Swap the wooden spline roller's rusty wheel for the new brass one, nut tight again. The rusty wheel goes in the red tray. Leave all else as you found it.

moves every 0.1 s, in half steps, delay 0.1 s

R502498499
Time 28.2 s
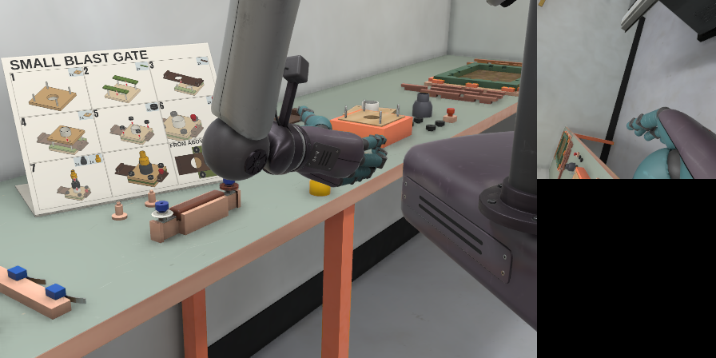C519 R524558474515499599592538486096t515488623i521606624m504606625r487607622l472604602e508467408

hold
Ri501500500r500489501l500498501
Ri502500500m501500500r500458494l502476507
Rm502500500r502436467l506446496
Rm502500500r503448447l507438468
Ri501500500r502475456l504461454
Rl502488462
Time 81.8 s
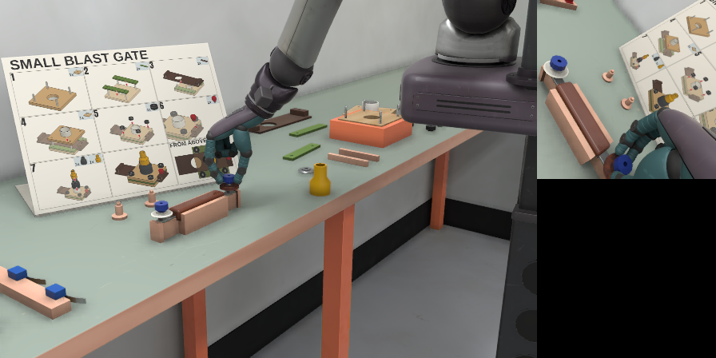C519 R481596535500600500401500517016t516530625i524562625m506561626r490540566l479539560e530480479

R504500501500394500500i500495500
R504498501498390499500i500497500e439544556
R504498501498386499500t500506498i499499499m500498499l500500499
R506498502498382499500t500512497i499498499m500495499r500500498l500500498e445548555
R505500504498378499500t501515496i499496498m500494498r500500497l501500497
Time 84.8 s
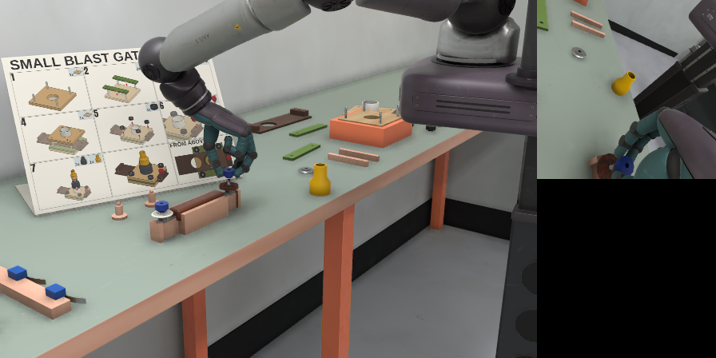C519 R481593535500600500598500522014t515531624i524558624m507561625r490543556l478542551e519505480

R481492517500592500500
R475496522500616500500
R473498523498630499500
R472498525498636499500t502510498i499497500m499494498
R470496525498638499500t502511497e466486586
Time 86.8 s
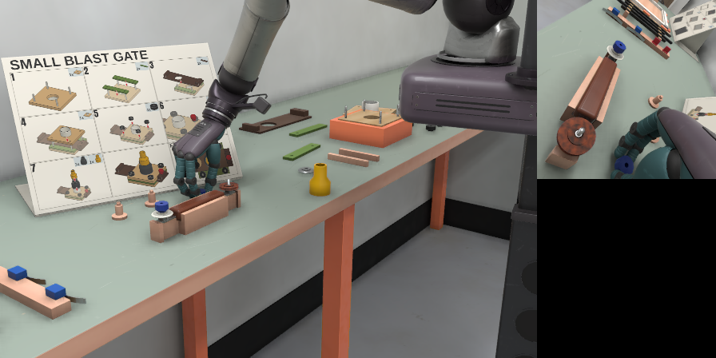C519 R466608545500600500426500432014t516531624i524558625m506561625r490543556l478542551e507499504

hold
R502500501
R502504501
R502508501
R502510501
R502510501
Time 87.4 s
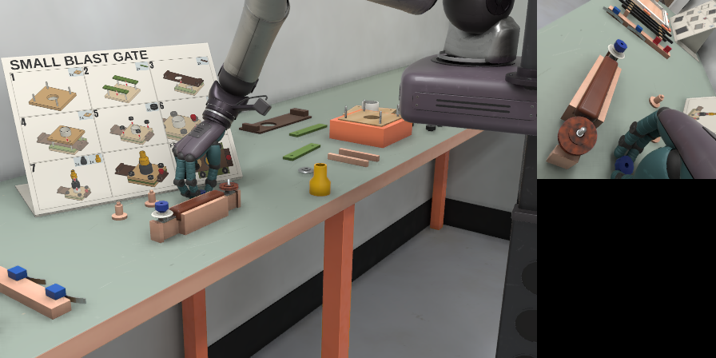C519 R466609545500600500426500432014t516531624i524558625m506561625r490543556l478542551e507500505

hold
R502498501t500510497m500494497
hold
R502498501
Rm500494498
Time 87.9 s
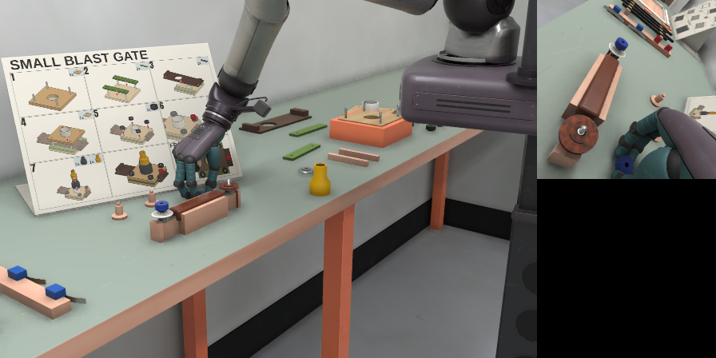C519 R466609545500600501426501432013t516531624i524558625m506561624r490543556l478542551e507500505

hold
hold
Rt500505499m500496499
Rt500501500i500499500m500499500
Rt500498500i500502500m500501500
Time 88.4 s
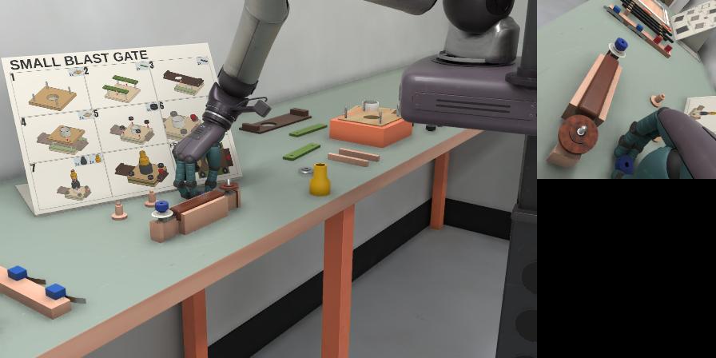C519 R466609545500600500426500432014t516532624i524558625m506561625r490543556l478542551e507500505

Rt500496500i500504500m500504499
Rt500492500i500510500m500508500r500499501l500499501
Rt500480500i500522501m500521500r500499502l500500503
Rt500480500i500522501m500520501r500499505l500499504
Rt500484500i500516500m500514500r500499504l501497504
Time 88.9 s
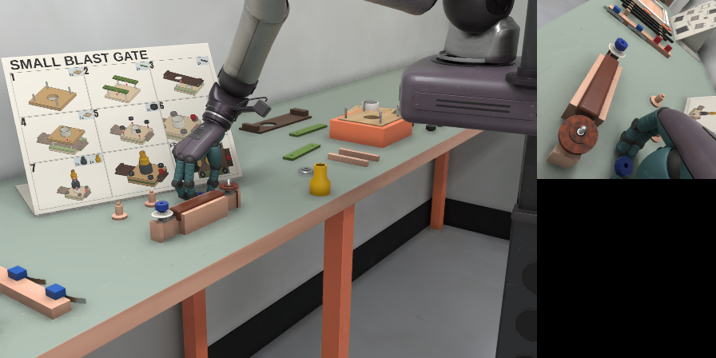C519 R466609545500600500426500432042t516518625i524573626m506576625r490542557l478542553e507500505

Rt500494500i499510499r500499507l501498505
Ri499504499l500500503
Ri500501500m500501500r500499505l500500503
Ri500499500r500500502
Rm500501500
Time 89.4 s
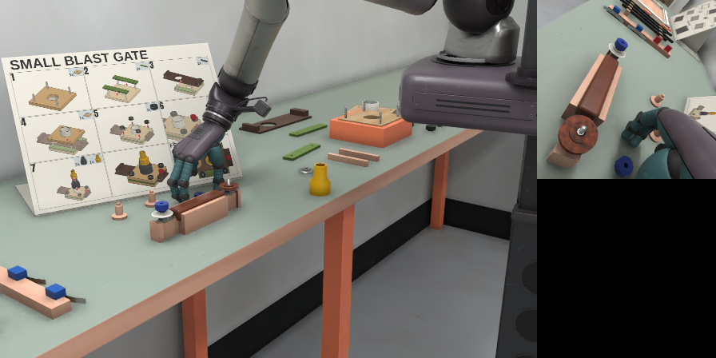C519 R466609545500600500426500432063t515508625i524587625m506585625r490540565l478540558e507500505

Ri500499500m500501500
R504492501
R504480501m500501500
R504456501
R504424501
R509404498500510500500e529432477
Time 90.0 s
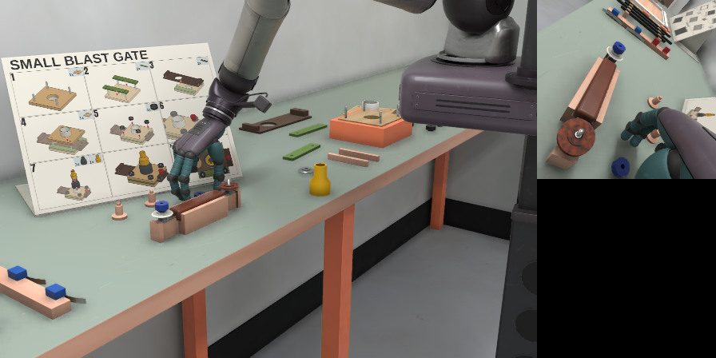C519 R466604545500600500426500432063t515508625i524585625m506586625r490540566l478539559e508496504

R522406488499536502500m500499500e546420455
R538428475498564499500e561420432
R552456463498588501500e574426415
R559478458498600499500e582438407
R561490459500602500500e589448405
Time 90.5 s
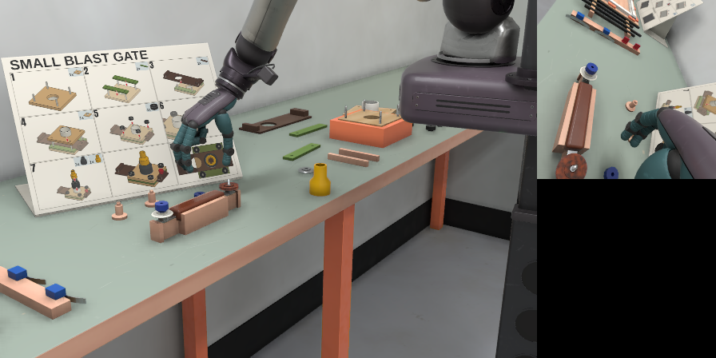C519 R472591541500600500406499465063t515508625i524585625m506585625r490540566l478539559e519482492

R558498464500594500500e584462414
R547506474500574500500e567478432
R534510483500550500500e545494452
R519510491500528500500
hold
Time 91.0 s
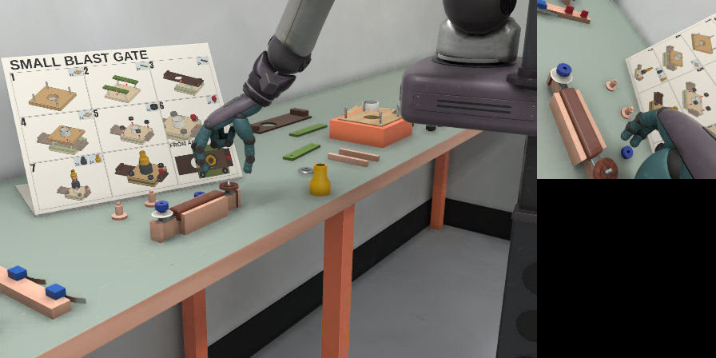C519 R480592536499600499401499511063t515508625i524585625m506585625r490540566l478539559e531477480

hold
hold
hold
R504506501t500503500i500496500m500497500
R504516501t500504500i500494500m500495500
R504526499t500504500m500495500
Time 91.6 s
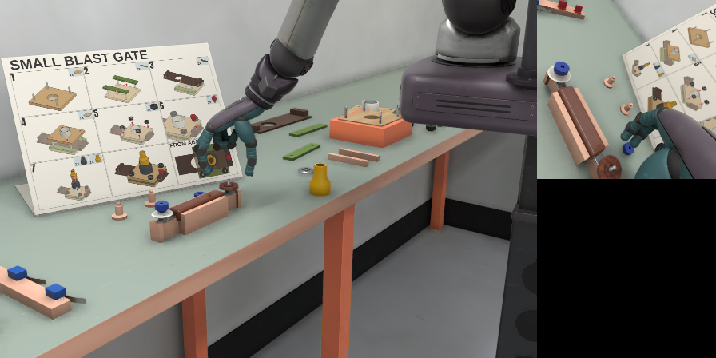C519 R480593535499600500401499514060t516509625i524583625m506584625r490540566l478539559e531478479

R502532499t499504500i500495500m500495500
R502534499t499504500i500495500m500495500
R502530499t500504500i500495500m500495500
R502522501t500504500i500495500m500495500
Rt500504500i500495500m500495500
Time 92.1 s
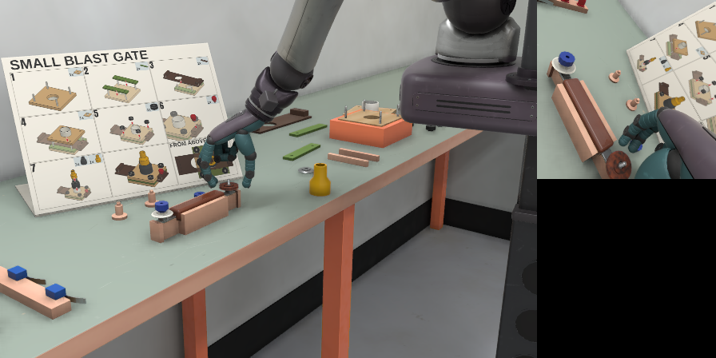C519 R480599535500600500401500513045t515515625i524574625m506575625r490540566l478539559e528484478

R504504501t500504500i500495500m500495500
Rt500505500i500495500m500495500
Rt500505500i500495500m500495500
Rt500505500i500495500m500495500
Rt500505500i500495500m500495500
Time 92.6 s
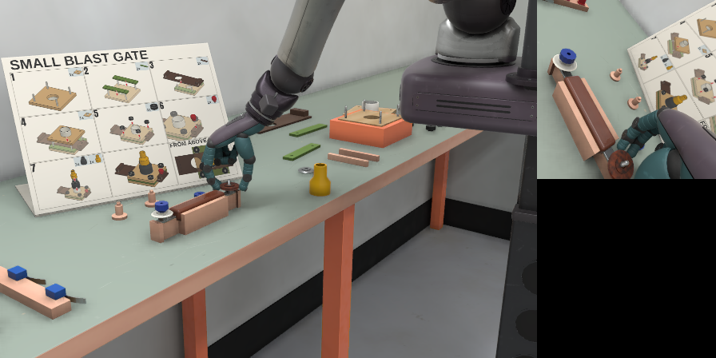C519 R480600535499600500401499513032t515521625i524568625m506568625r490540566l478539559e528485478

Rt500503499i500499499m500499499
Rt500507498i499497499m500497498r500500499l501500499
Rt501512498i499496499m500496498r500500497l501500497
R502492501t501510498
R502484501t501507499i500496499m500496499r500500497e507488498
R502472501t500507499r500500497l500500498e512474501
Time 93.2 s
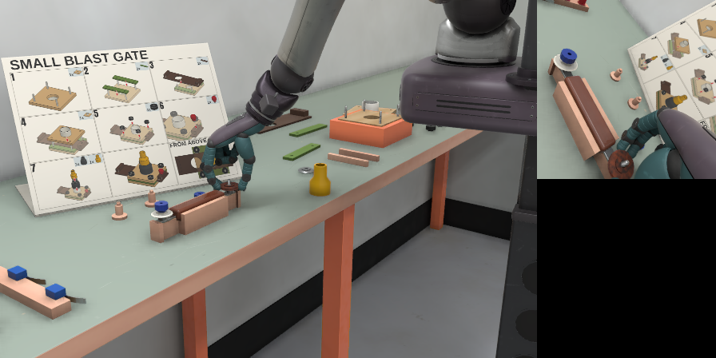C519 R480599535499600500401500513030t515523624i524568626m506568625r490540563l479539556e528484478

R504462501l500501498e517462505
R504456501r500500497l500501498e520456510
R502456501e520456510
R502468501r500500497l500501498
hold
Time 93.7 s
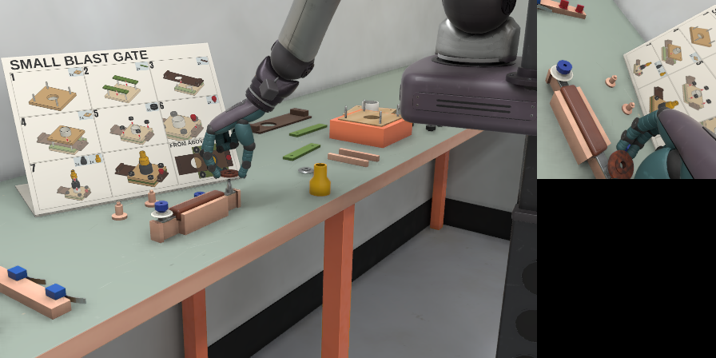C519 R481592535499600500401499513030t515522625i524567625m506568625r491540559l479540554e531477479

hold
Rr499501499l500501499
hold
hold
R513496514502500507500t501508498r500502499
R523494527506500514500
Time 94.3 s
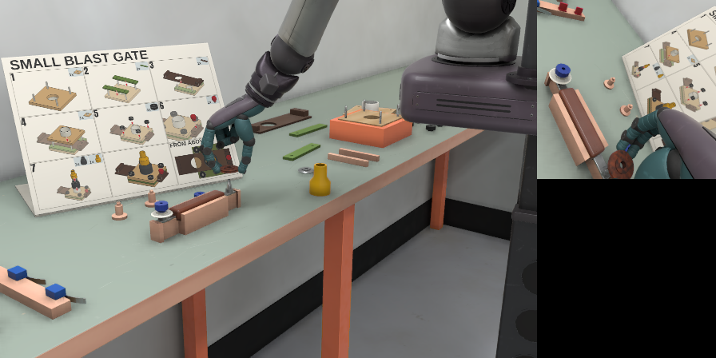C519 R481591535499600500401499513030t515522625i524567625m506568625r490542557l478542552e532477479

R545492554510500530500
R562488576517500544500e479626455
R580484601523500558500e457674469
R591478619529498568500e430710505
R598476633532498571500t501509499i499496499l500500499
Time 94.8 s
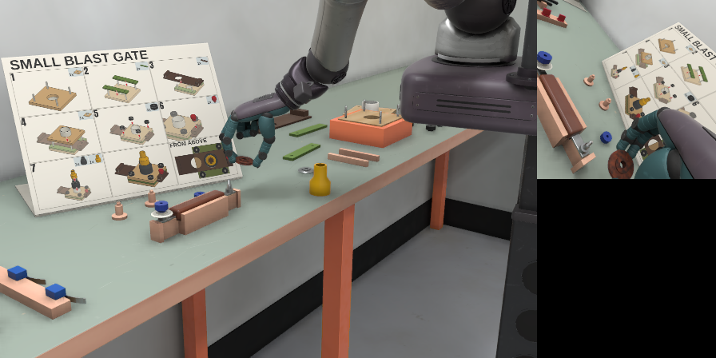C519 R489590547477597507404476513030t515523624i524567625m506568625r490543556l478542552e529491473

R602476641535498568500t501511498i499495499m500495498e400732611
R597482650537500548500e414710642
R583490656535502524500e438680647
R543496664528504506500e455632639
R502500671522506496500e468594628
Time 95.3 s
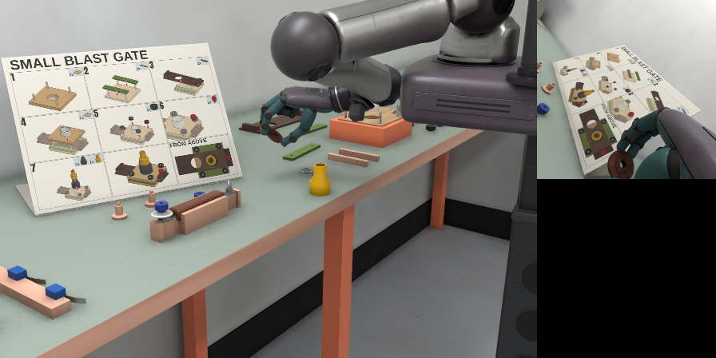C519 R505586578446579529418443503030t515523624i524567625m506567625r490543556l478542551e511537496

R470500674517506490500e475564618
R450500677515506490500e481548613
R439498674515506490500
R427500671513504489500
R411500662507504490500e487504606
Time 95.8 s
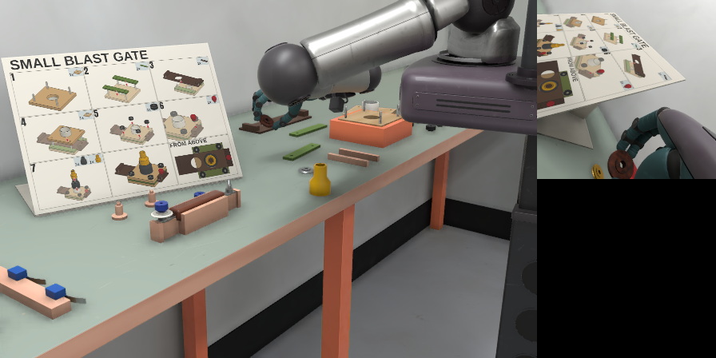C519 R497586608452579537415448500030t515523624i524567625m506567625r490543556l478542551e507546514

R394502655498502485500e487490606
R382504646482500474500e487474613
R378508638467500462500e489456628
R385510630459500453500e497448645
R391510621456500448500e509446654
